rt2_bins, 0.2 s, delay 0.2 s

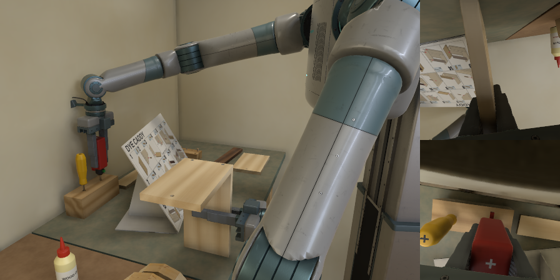R 777 -195 142, 3 -1 -100, -26 -97 0, 42. L 404 62 119, 96 -27 -1, 27 96 0, 15. Base. Camera 318 790 538, 7 -95 -30, -100 -8 0

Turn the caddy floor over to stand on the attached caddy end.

0 128 128 128 129 128 128 134 128 128 128 128 128 128 255 128 128 128
